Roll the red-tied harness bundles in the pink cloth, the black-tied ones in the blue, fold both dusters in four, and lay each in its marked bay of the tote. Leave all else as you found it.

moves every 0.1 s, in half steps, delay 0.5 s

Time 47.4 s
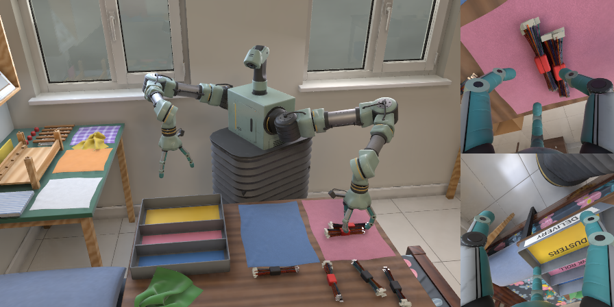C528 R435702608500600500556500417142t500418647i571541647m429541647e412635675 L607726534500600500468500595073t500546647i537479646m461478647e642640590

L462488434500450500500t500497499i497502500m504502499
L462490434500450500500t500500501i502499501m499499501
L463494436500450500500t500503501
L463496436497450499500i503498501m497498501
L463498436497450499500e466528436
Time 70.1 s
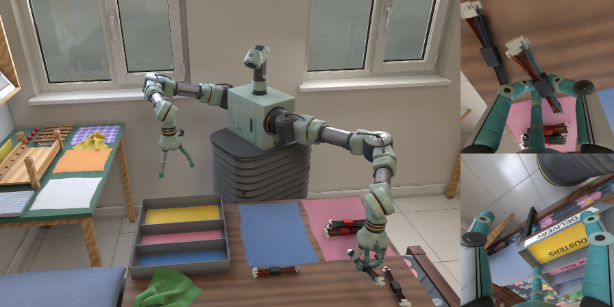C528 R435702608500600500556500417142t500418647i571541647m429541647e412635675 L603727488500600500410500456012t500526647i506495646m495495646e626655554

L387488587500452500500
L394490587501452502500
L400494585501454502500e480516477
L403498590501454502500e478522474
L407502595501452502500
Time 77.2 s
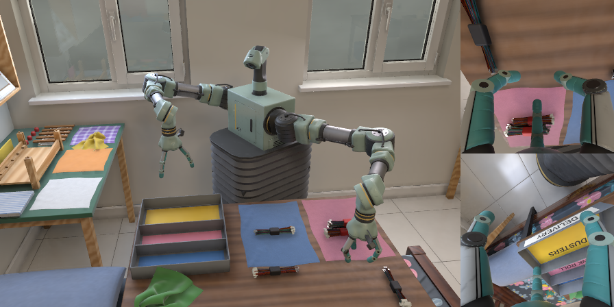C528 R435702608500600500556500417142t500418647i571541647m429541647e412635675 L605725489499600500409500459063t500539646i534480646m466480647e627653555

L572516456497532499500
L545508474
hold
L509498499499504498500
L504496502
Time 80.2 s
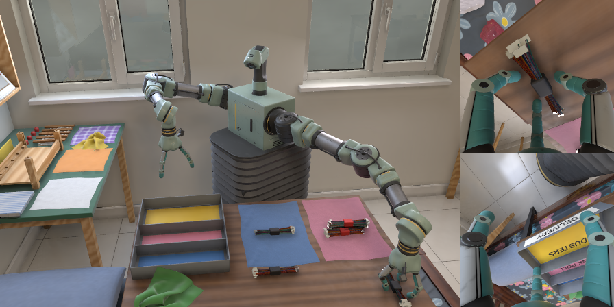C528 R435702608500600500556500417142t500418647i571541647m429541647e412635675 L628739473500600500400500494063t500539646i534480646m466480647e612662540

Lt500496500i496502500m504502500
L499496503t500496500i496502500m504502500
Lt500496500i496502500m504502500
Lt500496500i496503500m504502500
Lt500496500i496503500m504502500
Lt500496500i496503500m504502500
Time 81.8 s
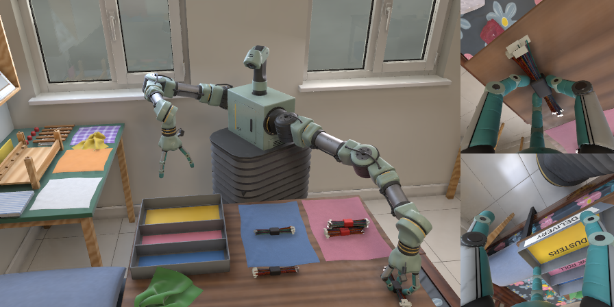C528 R435702608500600500556500417142t500418647i571541647m429541647e412635675 L628739473500600500400500494029t500525647i518489647m482489647e612662540

Li494504499m506504499
Lt500499500i494504499m506504499
Li494504499m506504499
Li494505499m506504499
Li496504499m503503499
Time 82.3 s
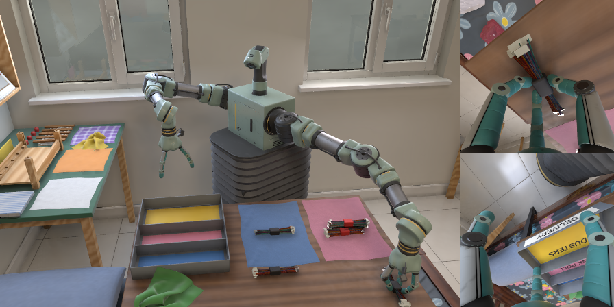C528 R435702608500600500556500417142t500418647i571541647m429541647e412635675 L628739473500600500400500494021t500527647i512492648m489493648e612662540

Lt500493497i493506495m507505495
Lt500487496i488509491m513509491
Lt500484493i484511487m516511487
Lt500484494
Li485510489m515510489
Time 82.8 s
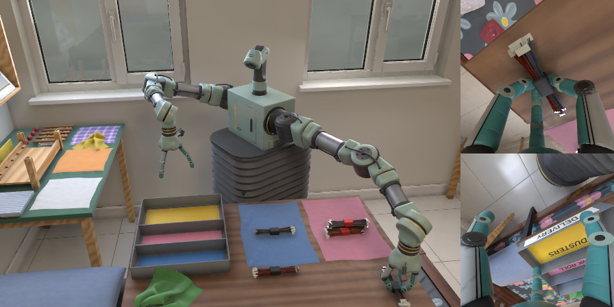C528 R435702609500600500556500417142t500418647i571541647m429541647e412635675 L628739473500600500400500494015t500528647i507494648m493495648e612662540

hold
hold
L500482504
L499466506500502500500
L495446508
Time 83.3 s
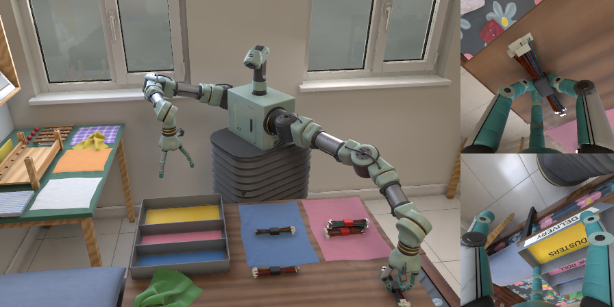C528 R435702608500600500556500417142t500418647i571541647m429541647e412635675 L628739473500600500400500494011t500527647i506495646m495496646e612662540

L492434510500506500500e520482516
L482438516501516502500e524484518
L474448522504528502500
L453460530508538505500
L433468540508546505500
L412472552509548506500
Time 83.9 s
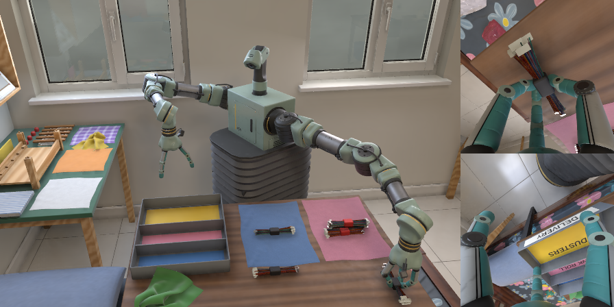C528 R435702608500600500556500417142t500418647i571541647m429541647e412635675 L627733474500600500400500495011t500527647i506495646m495496646e615659542

L394474561509550506500
L381478569509550506500e520486520
L372480575510550505500
L369484577509550506500
L369486577509550506500
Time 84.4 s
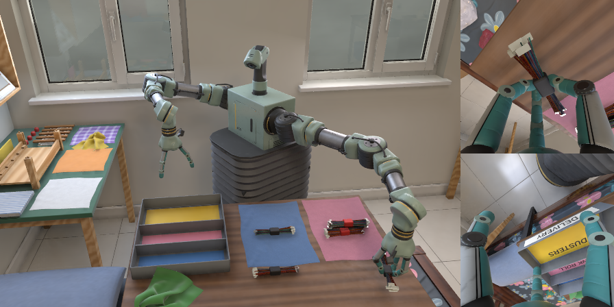C528 R435702608500600500556500417142t500418647i571541647m429541647e412635675 L616725480498600505402497522011t500527647i506495646m495496646e620655547

L376490577509550506500
L381492574510550508500e485506484
L388496574511550510500e483514480
L388500574512550511500
L388502577513548513500
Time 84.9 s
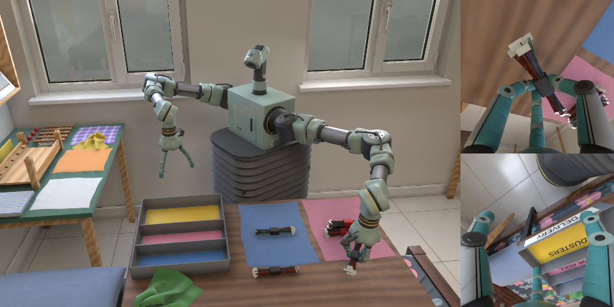C528 R435702608500600500556500417142t500418647i571541647m429541647e412635675 L594723493498599511414493550011t500527647i506495646m495496646e623652550

L385506581513548513500
L384510582514548515500
L385512581514548515500
L391514579514548515500
L400516574514548515500
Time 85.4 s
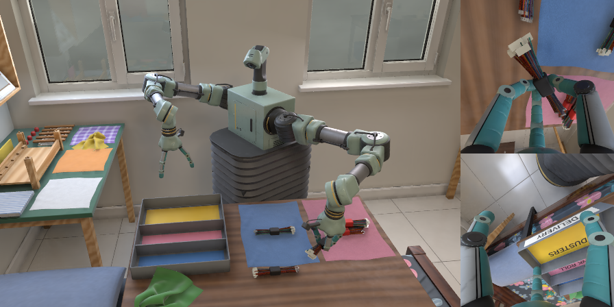C528 R435702608500600500556500417142t500418647i571541647m429541647e412635675 L571722507497598518435484575011t500527647i506495646m495496646e620653547

L414518567514548515500
L430520557513546513500
L450522544512540511500
L468522532509534511500
L484526522
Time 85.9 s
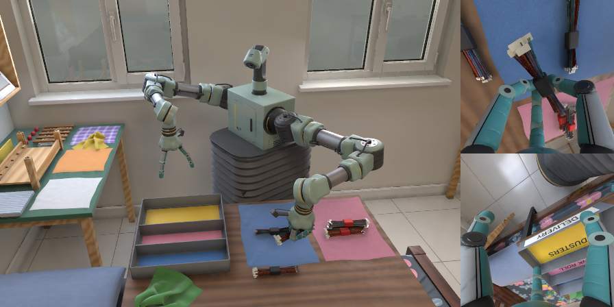C528 R435702608500600500556500417142t500418647i571541647m429541647e412635675 L547726523496596529468471590011t500527647i506495646m495496646e612657540

L491528515503512505500
L496532512
L497532509
L498530508
L499524506
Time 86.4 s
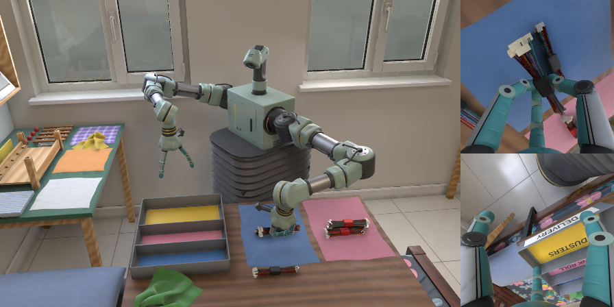C528 R435702608500600500556500417142t500418647i571541647m429541647e412635675 L539731530497593537492463593011t500527647i506495646m495496646e605661535

L499514503
L499506503
hold
hold
hold
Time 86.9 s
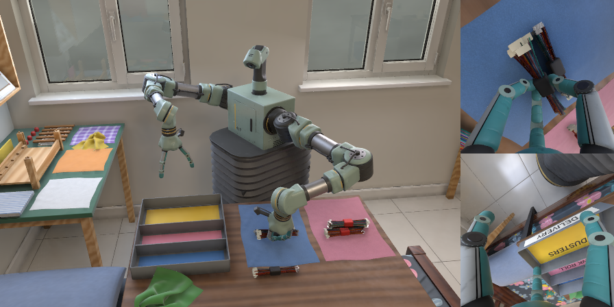C528 R435702608500600500556500417142t500418647i571541647m429541647e412635675 L538737532497593537493463592011t500527647i506495646m495496646e604662534

hold
hold
L501496502
L503496501
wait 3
Lt500485494i486510490
Lt500489496i494505494m506505494
Lt500498498i509496499m491496499
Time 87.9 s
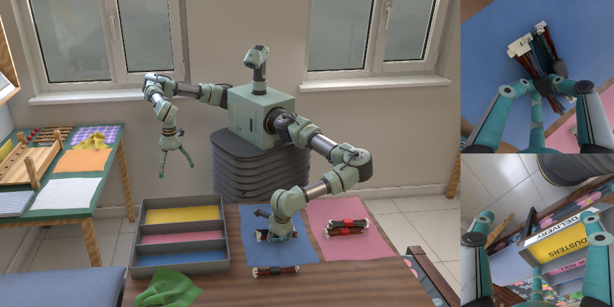C528 R435702608500600500556500417142t500418647i571541647m429541647e412635675 L538738532497593537493463593011t500527647i506495646m495496646e603662534

Lt500503500i519490501m480490501
Lt500505500i522490502m478489502
Li520491501m479490501
Li508496500m491496500
Li501499500m498499500
hold
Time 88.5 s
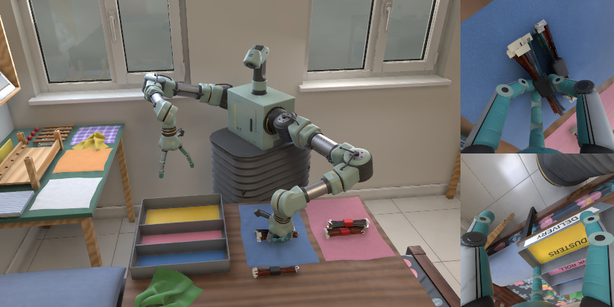C528 R435702608500600500556500417142t500418647i571541647m429541647e412635675 L538738531497593537493463593028t500528646i516489646m484490646e603662534

Lm502501500
Lt500499500
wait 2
Lt500508500i507496500m494496500
L500492504
L500484504
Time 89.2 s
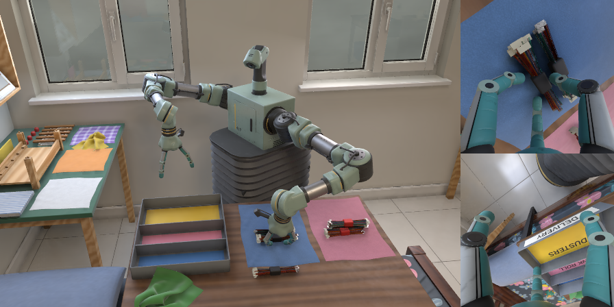C528 R435702608500600500556500417142t500418647i571541647m429541647e412635675 L538738531497593537493463593046t500531647i527484647m473484646e603662534

L500474504
L500464500493500500500
L500456496486500500500m499500500
L502454492482500502500
L502456492484500501500
L503468493488498500500
hold
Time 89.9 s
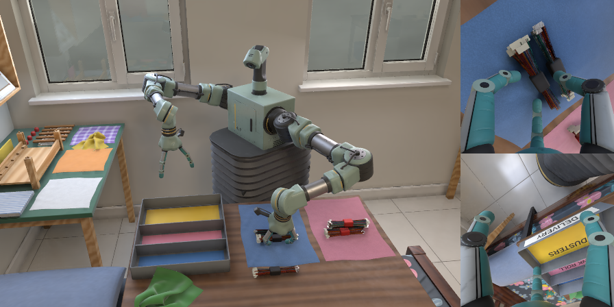C528 R435702608500600500556500417142t500418647i571541647m429541647e412635675 L538735532497593537493463593062t500539647i534480647m467481646e604661534

hold
hold
hold
L498492485496500500500
L494486461490500499500
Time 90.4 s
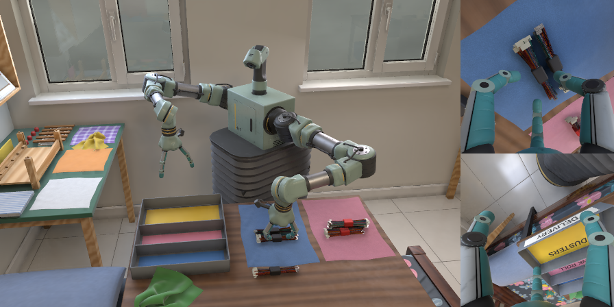C528 R435702609500600500556500417142t500418647i571541647m429541647e412635675 L539728530496596527492472596062t500539647i534480647m466481646e607659536

L488482429482498497500
L483482404476498496500
L481488389473496496500
L481494381473496496500
L481510381473496496500
L480522384476498496500
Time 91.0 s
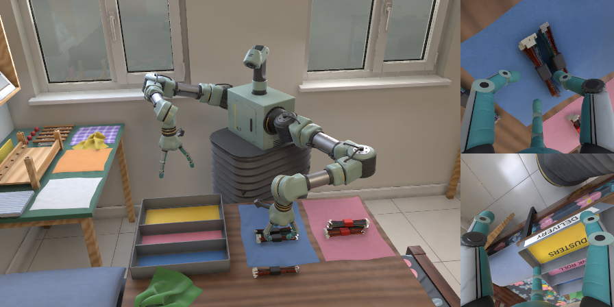C528 R435702609500600500556500417142t500418647i571541647m429541647e412635675 L538727525497597524492476597062t500539647i534480647m466481646e605660535

L484530401479498497500
L488530422485498498500
L493522452
L498512478493500500500
hold
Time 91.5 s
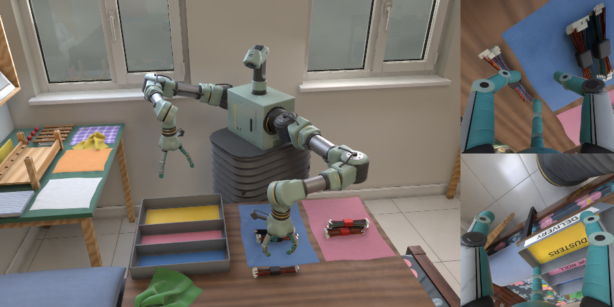C528 R435702608500600500556500417142t500418647i571541647m429541647e412635675 L534728499499600506489494599062t500539647i534480647m466481646e597663530

hold
L499496503
hold
L499500503
L499506503
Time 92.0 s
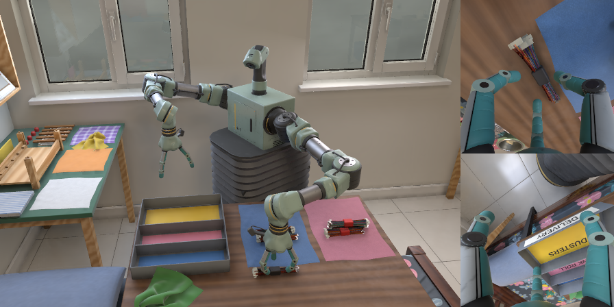C528 R435702608500600500556500417142t500418647i571541647m429541647e412635675 L533732491500600500489500599062t500539647i534480647m466481646e592666528

L499516503
L498528501
L498532501
L499530503
L499522503
hold
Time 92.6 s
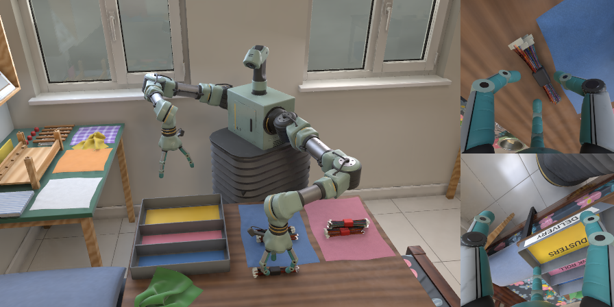C528 R435702608500600500556500417142t500418647i571541647m429541647e412635675 L533733491500600500489500599062t500539647i534480647m466481646e592666528

L499504503
hold
hold
hold
Lt500496500i496502500m503502500
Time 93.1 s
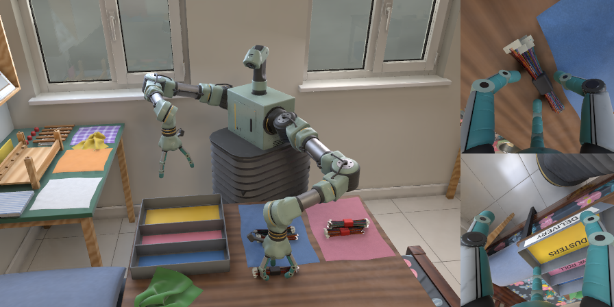C528 R435702608500600500556500417142t500418647i571541647m429541647e412635675 L532739491500600500489500599062t500539647i534480647m466481646e591668528

Lt500495500i496503500m504502500
Lt500495500i496503500m504502500
Lt500495500i496503500m504502500
Lt500495500i495502500m504502500
Lt500495500i495502500m504502500
Lt500495500i495502500m504502500
Lt500495500i496503500m504502500
